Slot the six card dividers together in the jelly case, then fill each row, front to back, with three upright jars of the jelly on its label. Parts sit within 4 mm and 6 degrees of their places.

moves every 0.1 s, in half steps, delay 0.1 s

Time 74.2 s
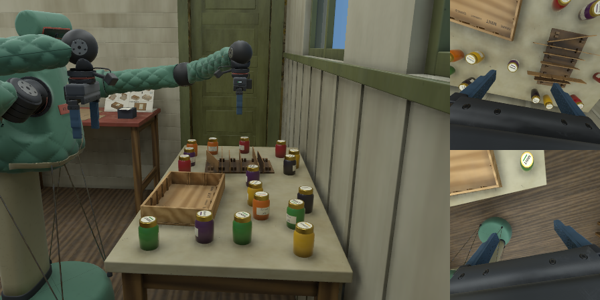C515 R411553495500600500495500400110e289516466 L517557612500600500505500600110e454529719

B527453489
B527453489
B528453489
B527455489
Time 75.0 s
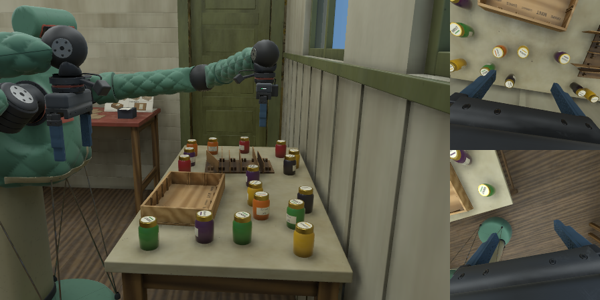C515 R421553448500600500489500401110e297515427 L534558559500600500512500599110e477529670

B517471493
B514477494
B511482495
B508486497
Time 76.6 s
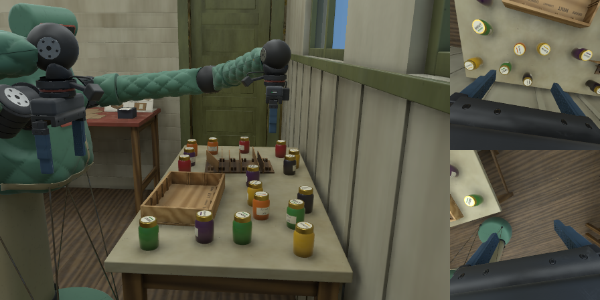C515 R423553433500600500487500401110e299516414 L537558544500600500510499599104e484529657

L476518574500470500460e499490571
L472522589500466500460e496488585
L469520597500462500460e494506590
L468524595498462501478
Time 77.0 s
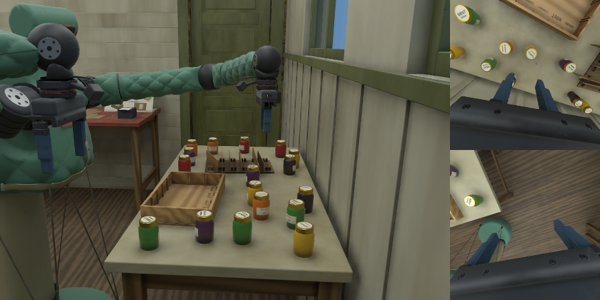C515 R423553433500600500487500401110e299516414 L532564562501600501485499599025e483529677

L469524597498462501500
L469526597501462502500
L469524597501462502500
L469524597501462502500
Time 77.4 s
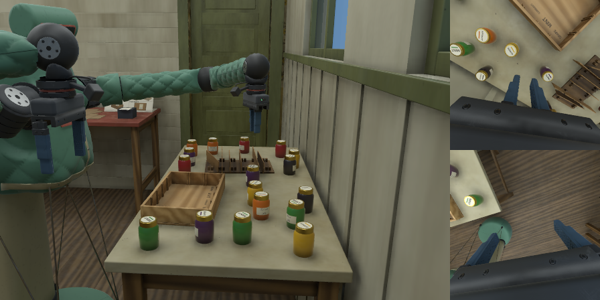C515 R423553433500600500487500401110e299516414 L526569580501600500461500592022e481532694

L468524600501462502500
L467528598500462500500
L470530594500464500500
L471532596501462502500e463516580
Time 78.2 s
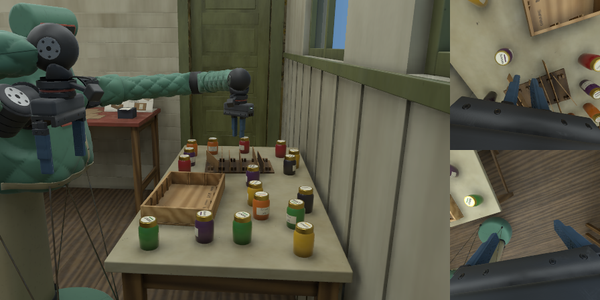C515 R423553433500600500487500401110e299515414 L512584624500600500416500554022e461541739

L471540596501462502500
L469544597501462502500
L471546596500462500500e439514569
L472546594500464500500
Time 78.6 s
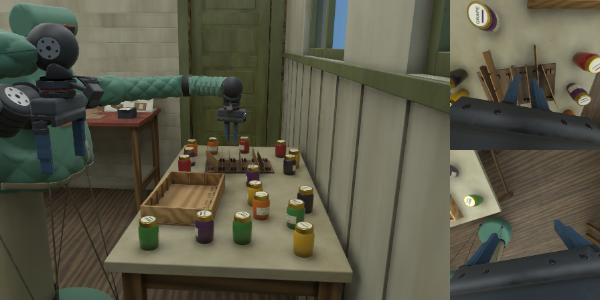C515 R423553433500600500487500401110e299516414 L506594645500600500404500527022e447545756

L471546592500464500500
L472542580500470500500
L479534566500476500500
L485524546500482500500
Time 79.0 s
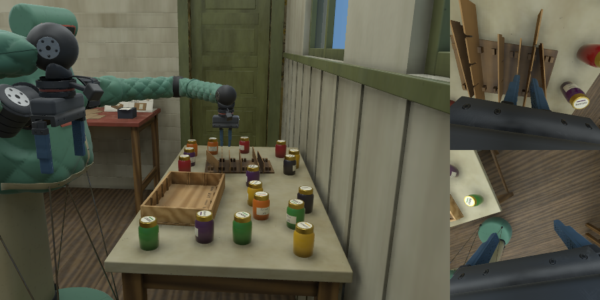C515 R423553433500600500487500401110e299516414 L501603662500600500400500504022e433549768

L491514528500488500500
L495506513
L498500505
hold
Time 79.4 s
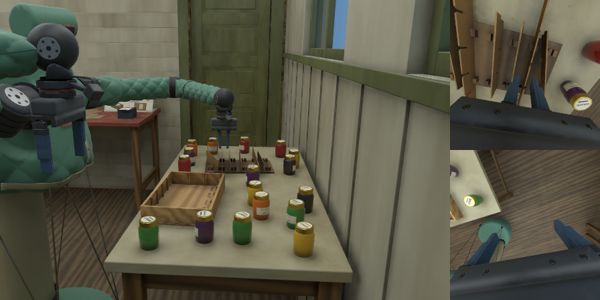C515 R423553433500600500487500401110e299516414 L500606665500600500400500499022e430549771

hold
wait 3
L497496503
hold
hold
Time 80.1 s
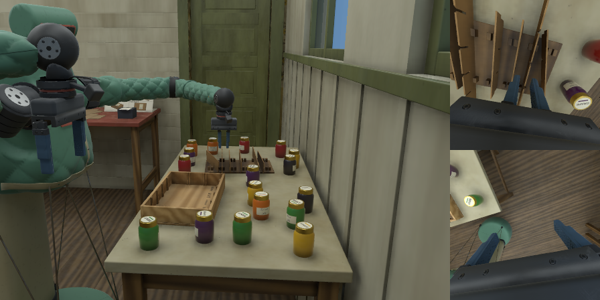C515 R423553433500600500487500401110e299516414 L499605666500600500400500499022e430549771

hold
L497508503
L494518505499500503500
L491532509
L490540511499500503500
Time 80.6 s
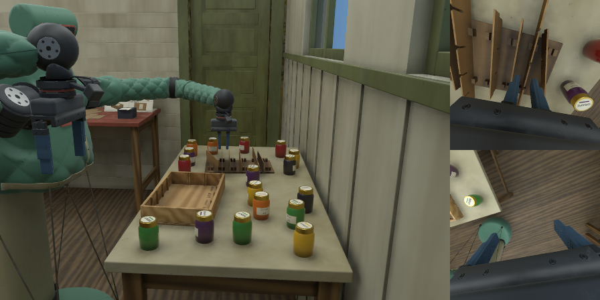C515 R423553433500600500487500401110e299516414 L499608666499600500400499499022e429551771

L491542509499500503500
L495536504e505510496
L496528502e506506495
L498518501e506506495
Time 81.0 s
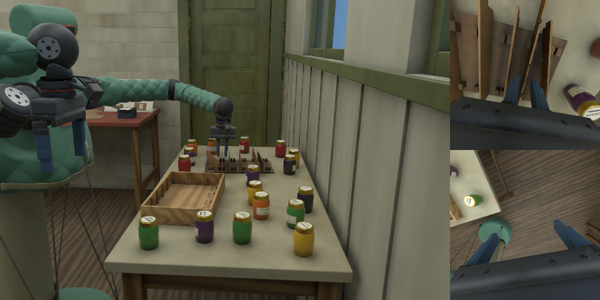C515 R423553433500600500487500401110e299516414 L498617667497600500400497499022e429553772

L498508501e506506495
L499500503e506500495
hold
L499498503500500500478
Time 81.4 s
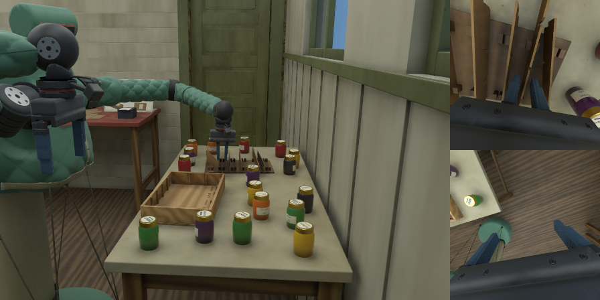C515 R423553433500600500487500401110e299516414 L497619667497600500400497499022e429553772

hold
hold
hold
hold
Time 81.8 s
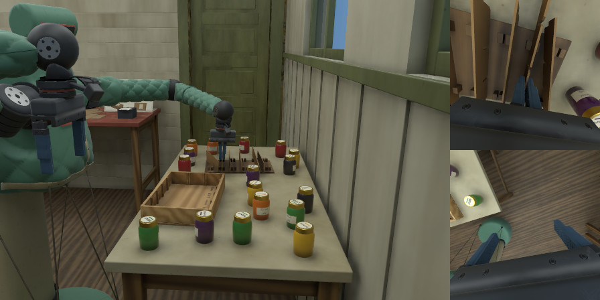C515 R423553433500600500487500401110e299516414 L498619667497600500400497499002e429553771

hold
hold
hold
L498482501
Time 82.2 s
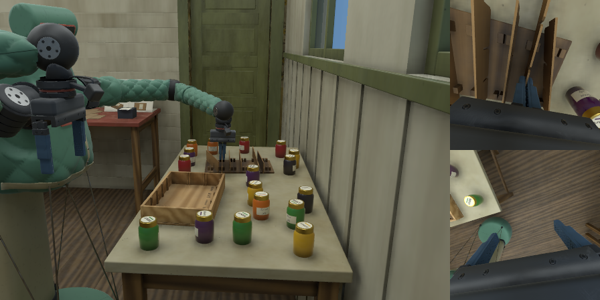C515 R423553433500600500487500401110e299516414 L498619667497600500400497499002e429553771

L498464501
L499436503
L496414502
L493402490500502500500
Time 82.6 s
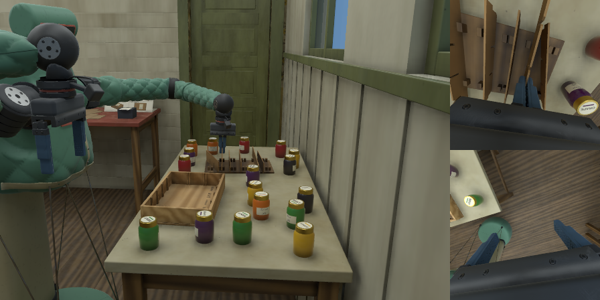C515 R423553433500600500487500401110e299516414 L498607667497600500400497499002e428549772

L488404473
L480432445500502500500e542476471
L471464421500502500500
L464482404500504500500
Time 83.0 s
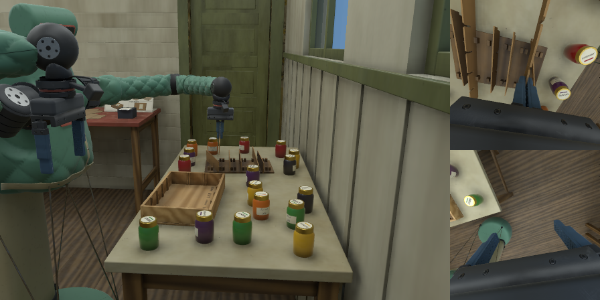C515 R423553433500600500487500401110e299516414 L494592656498600500400498501002e436545766

L462494399
L461500397499504498500e569500434
L460498395e570498427
L461496397498504501500e571500423
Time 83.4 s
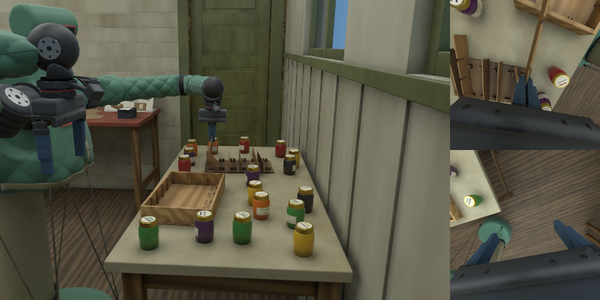C515 R423553433500600500487500401110e299516414 L486591633499600500400499503002e450544753

L461498397498504501500e570502416
L461498397499504498500e568502411
L460498395499504498500e565502405
L461498397e562504403
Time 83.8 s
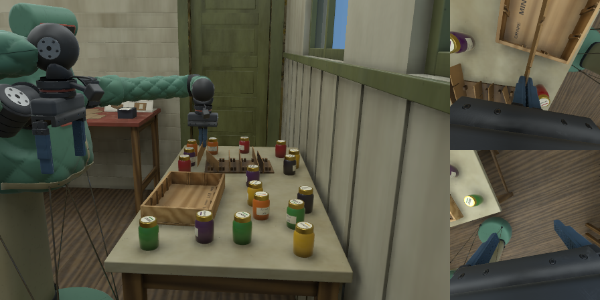C515 R423553433500600500487500401110e299516414 L477592610499600500400499506002e464544735

L460496395497504499500e557500398
L461496397
L461498397500504500500
L461498397500504500500
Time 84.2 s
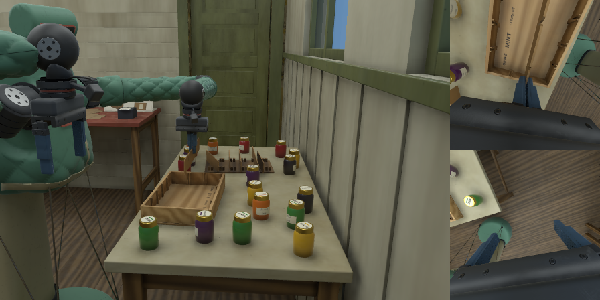C515 R423553433500600500487500401110e299516414 L469592586499600500400499509002e476543712

L463498403499504498500
L466502410497504499500
L473506429e521504419
L480510456
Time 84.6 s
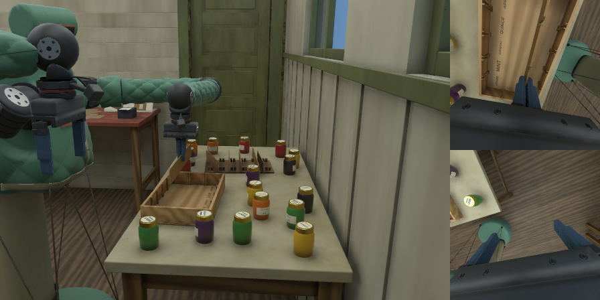C515 R423553433500600500487500401110e299516414 L462593567499600500401499511002e482543691

L488512479
L495508494
L498500501
hold
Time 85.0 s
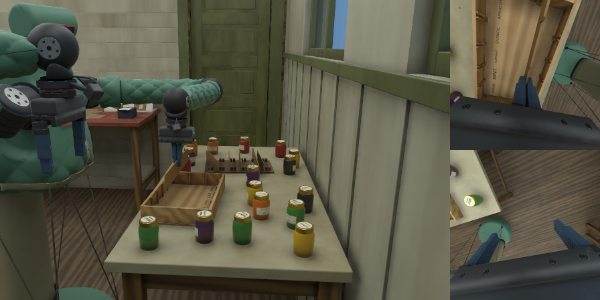C515 R423553433500600500487500401110e299516414 L461595564499600499401499511002e483544688

hold
L499506503504502498500
L499516503505502498500
L499524503505500498500
L499530503505500498500
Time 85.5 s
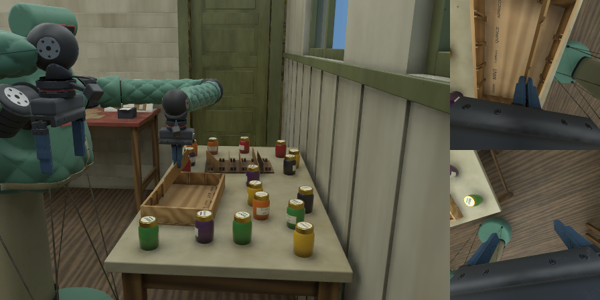C515 R423553433500600500487500401110e299516414 L461597563500600502401500512002e483545686

L497530503
L497524503
L497520503500500500500
L498518501
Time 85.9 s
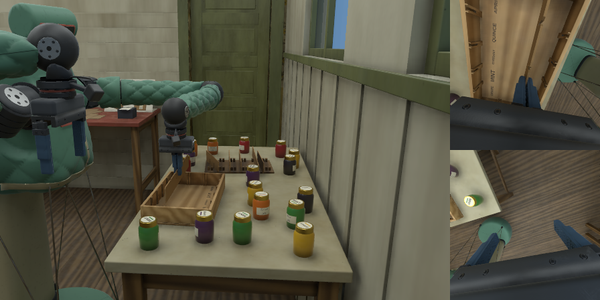C515 R423553433500600500487500401110e299516414 L461604564501600504401501512002e483548686

L497518499
L498518496
L499518498
L498520501
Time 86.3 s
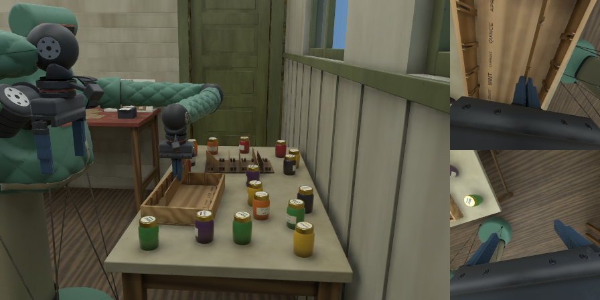C515 R423553433500600500487500401110e299516414 L461608563501600504401500512002e483551685

L497528503496500502500
L497532503494500501500
L499534503494500501500
L500528504494500501500
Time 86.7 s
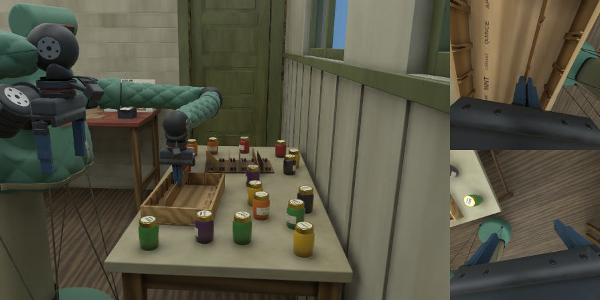C515 R423553433500600500487500401110e299516414 L461615563500600501401500512002e482556687

L500522504
L497512503
L497504503
L499502503
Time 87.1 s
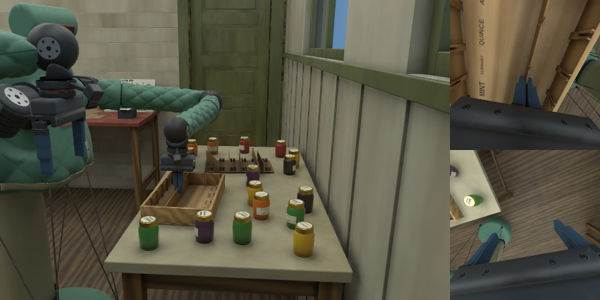C515 R423553433500600500487500401110e299516414 L461619564500600500401500512002e482558688

L499500503
hold
L499500503497500499516
hold
hold
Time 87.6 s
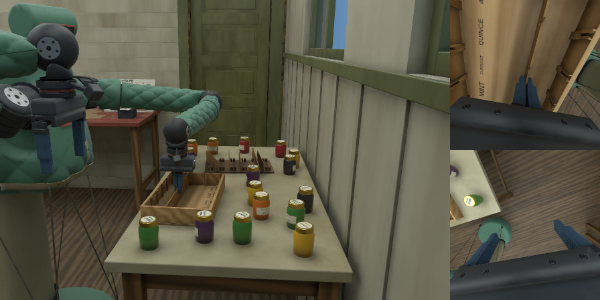C515 R423553433500600500487500401110e299516414 L461620564501600500401501512016e482558688

L498496501498500501500
hold
hold
hold
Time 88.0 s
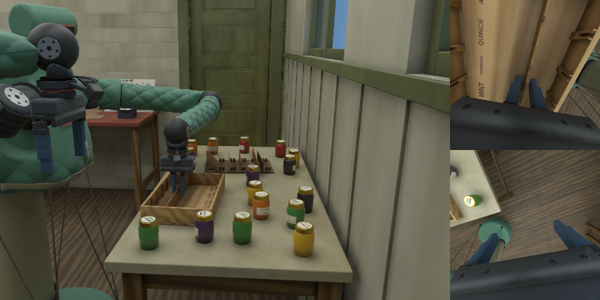C515 R423553433500600500487500401110e299516414 L461620564500600499401500512018e482559688

L499484503
L499466503
L500446504
L503436512e502462505
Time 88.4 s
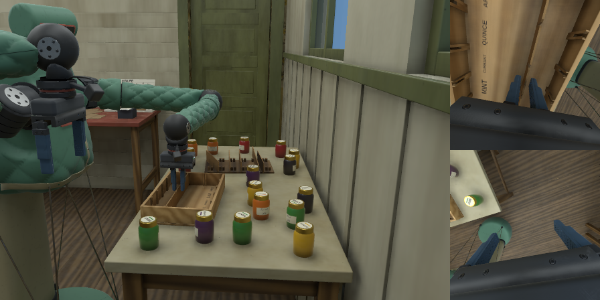C515 R423553433500600500487500401110e299516414 L461613564500600499401500512018e482555689

L520448530
L536468552500498500500
L552486573501496502500
L560496585
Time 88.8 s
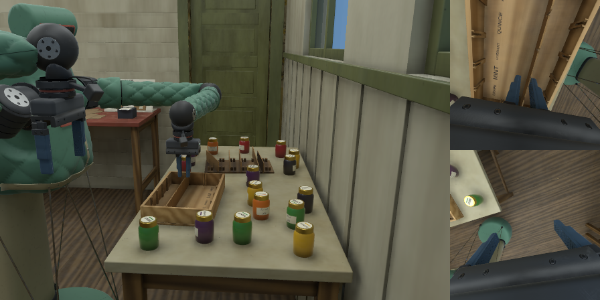C515 R423553433500600500487500401110e299516414 L469606574500600500401500511018e479550700

L563498588500498500500
L564496590500496500500
L564496590500496500500
L563498588500496500500e468496567
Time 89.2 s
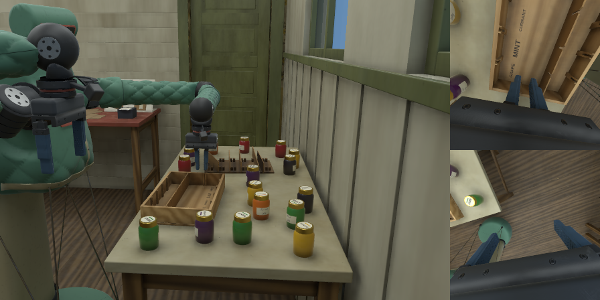C515 R423553433500600500487500401110e299516414 L483606593499600499400499509018e472550719

L567498591e467492567
L563498588500498500500
L563498588500496500500
L566496589500496500500
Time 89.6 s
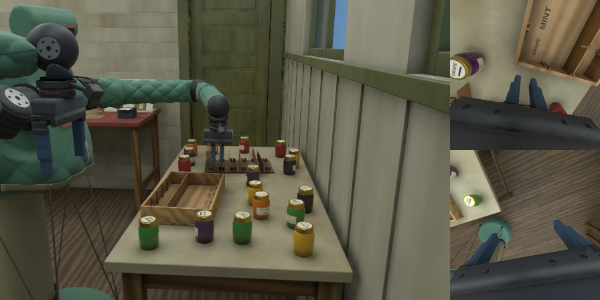C515 R423553433500600500487500401110e299517414 L498606612499600499400499506018e464549734

L563498588501498502500
L564498590500496500500e474496536
Re513504494 L563498588500496500500e474494536
L564496590
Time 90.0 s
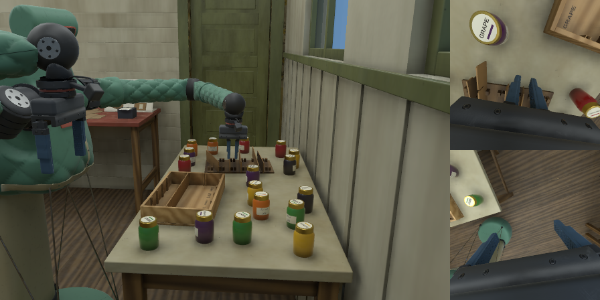C515 R423553433500600500487500401110e299516414 L512606632498600499400498503018e456548745

L561496589500498500500
L564500590502496499500
L562498586502496499500
L562498584500496500500
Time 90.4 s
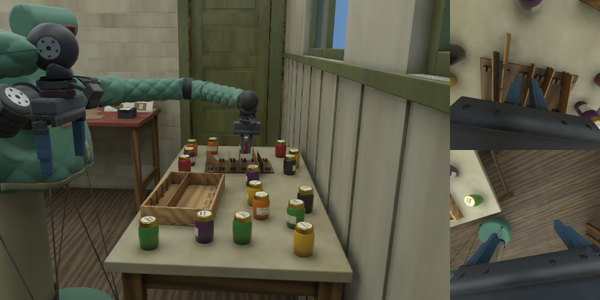C515 R423553433500600500487500401110e299516414 L526606650497600499400497501018e451549751

L554498577e490498511
Re516512493 L544498564500498500491e500494504
L529496546
L517498528
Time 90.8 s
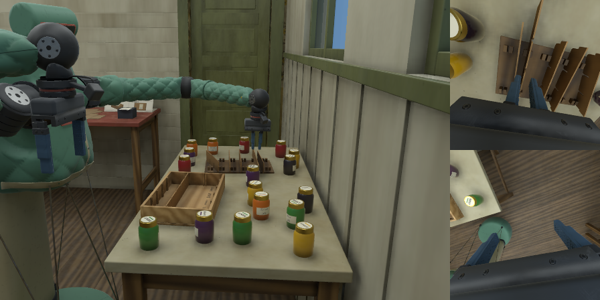C515 R423553433500600500487500401110e299516414 L536606664497600499400497500012e449548754

L508494512
hold
hold
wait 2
L499498503500500500505
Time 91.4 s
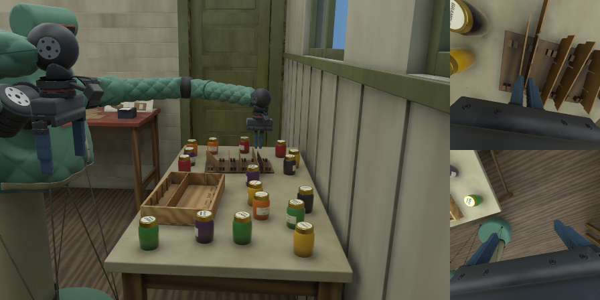C515 R423553433500600500487500401110e299515414 L538606666497600499400497500008e448548754

hold
L497504503
L492516506501500497500
L487528510
L486534513499500498497
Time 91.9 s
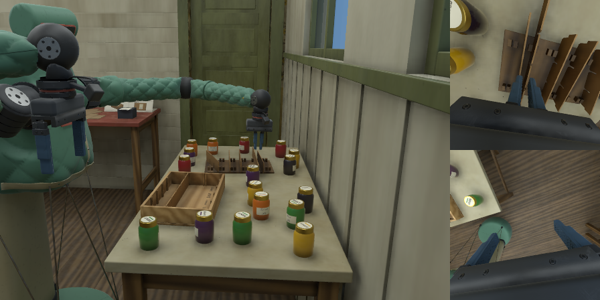C515 R423553433500600500487500401110e299515414 L537608666498600500400498500013e447549755

L489536509499500498500
L494532505
L498526501
L498524501
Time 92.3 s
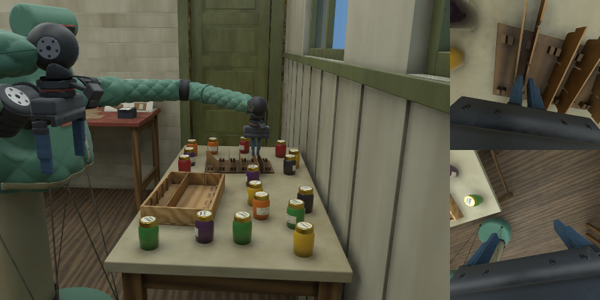C515 R423553433500600500487500401110e299516414 L535616667499600500400499500010e446552757

L496516502
hold
L499498503
L499496503499500498490
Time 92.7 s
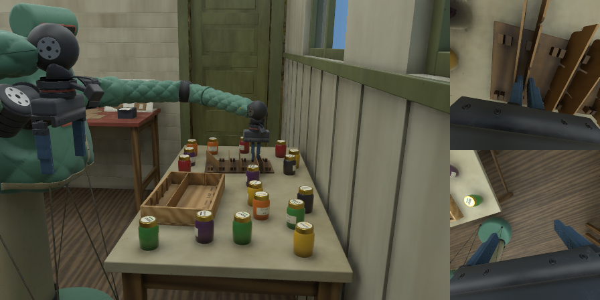C515 R423553433500600500487500401110e299515414 L535619667499600500400499500010e446553757

hold
L498498501
hold
hold
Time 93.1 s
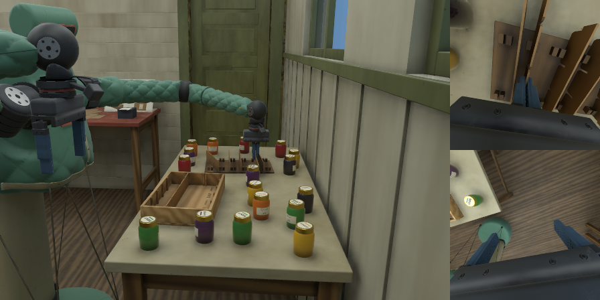C515 R423553433500600500487500401110e299516414 L535619667499600500400499500002e446553757

hold
L499486503
L499468503
L497440499
L492418492
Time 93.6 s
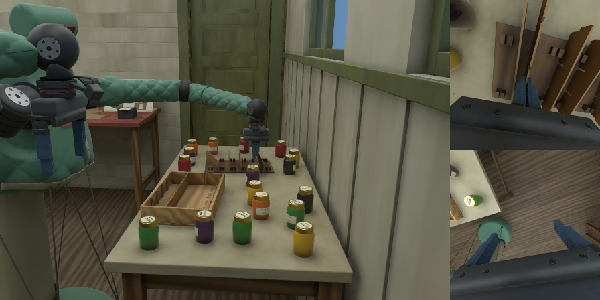C515 R423553433500600500487500401110e299515414 L535615667500600500400500500002e446551757

L484408479e514468487
L477416462e519464483
L464438439501502502500e525478473
L454466422501504502500e531492466
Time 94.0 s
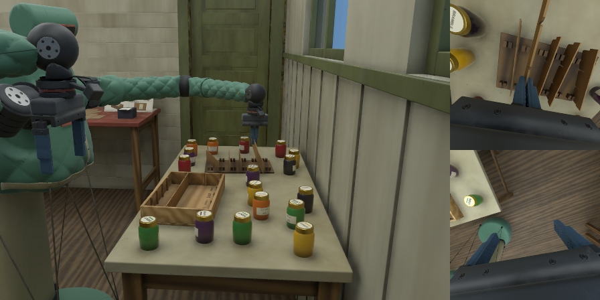C515 R423553433500600500487500401110e299516414 L531597661500600500400500500002e448544755

L451486415500504500500e534500463
L449494411e536502458
L446498408498502501500e536502458
L447498410498504501500
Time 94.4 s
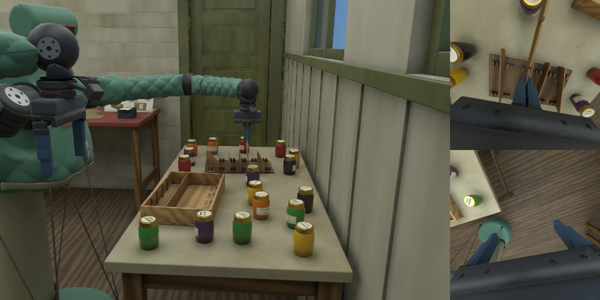C515 R423553433500600500487500401110e299516414 L521594641500600500400500502002e455543747

L446496408500504500500
L446498408500504500500
L448498407
L448498407498504501500e542500433
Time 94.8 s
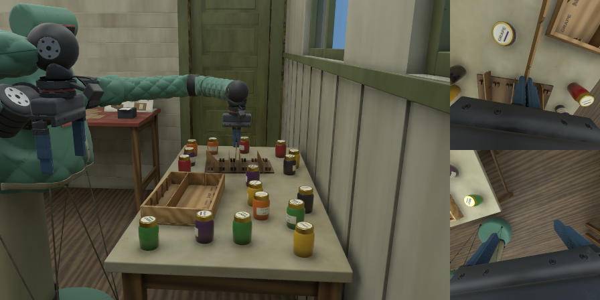C515 R423553433500600500487500401110e299516414 L510594621500600500400500505002e463544736

L447498410e542498431
L448496412499502498500e541500425
Re515510493 L446496408499504498500e541502420
L446498408e541504414
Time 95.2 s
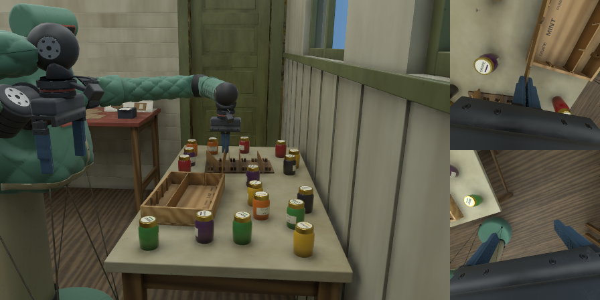C515 R423553433500600500487500401110e299516414 L498594600500600500400500507002e471543722

L446496408500504500500e539502410
L447498410e535504412
L448498412498502501500e532504409
L448498412498504501500e529504408
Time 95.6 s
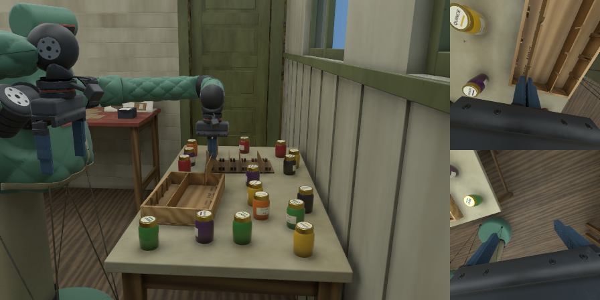C515 R423553433500600500487500401110e299516414 L487594580500600500400500509002e479542703

Re513512494 L456496425
L463498437499502498500
L475498459
L486494478
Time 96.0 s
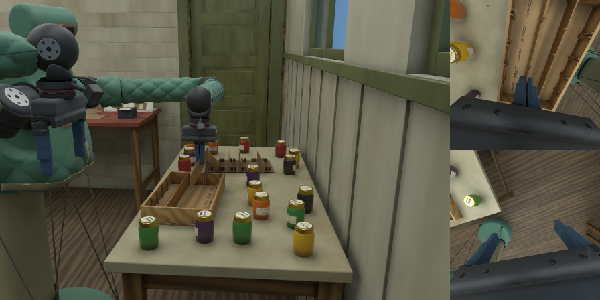C515 R423553433500600500487500401110e299516414 L478594564500600500401500512002e482543689

L491496491
hold
hold
hold
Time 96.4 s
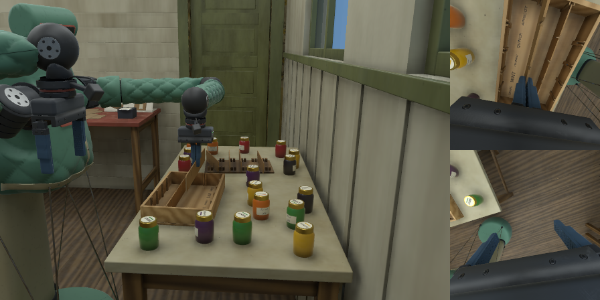C515 R423553433500600500487500401110e299516414 L477594562500600500401500512002e483543688

L499506503496502502500
L496516502494502501500
L497526503494500501500
L498530501494500501500
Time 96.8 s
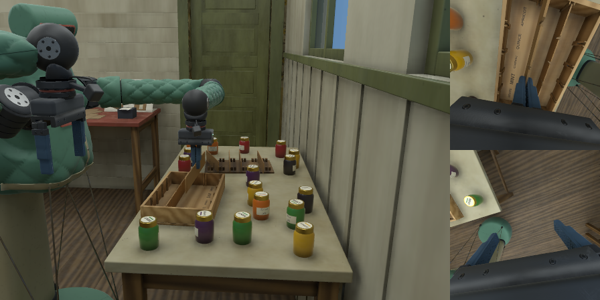C515 R423553433500600500487500401110e299516414 L477598562500600497401500512002e482546690

L498530501494500501500
L498526501
L499522503e500512491
Re515512493 L499518503e501506493
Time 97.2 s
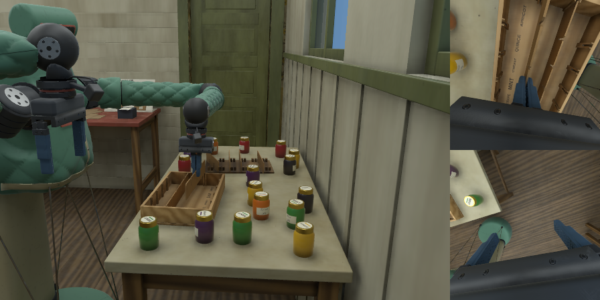C515 R423553433500600500487500401110e299515414 L477604561499600494401500512002e482550691

L498516505
L499518507
L499518507
L497520503
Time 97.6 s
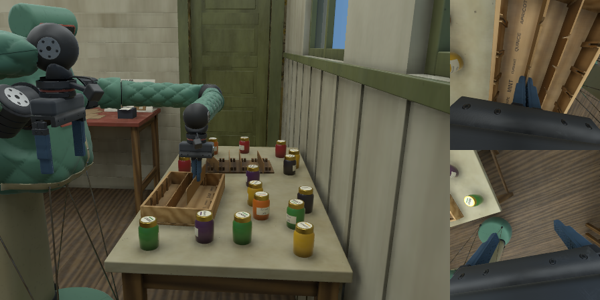C515 R423553433500600500487500401110e299516414 L477608562499600494401500512002e482552692

L498528501504500498500
L498534501506500499500
L498534501506500499500
L498530501504500498500
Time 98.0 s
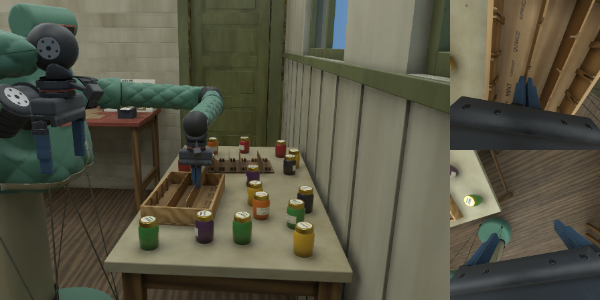C515 R423553433500600500487500401110e299516414 L477616562500600498401500512002e482555689

L498520501
L498514501
hold
hold
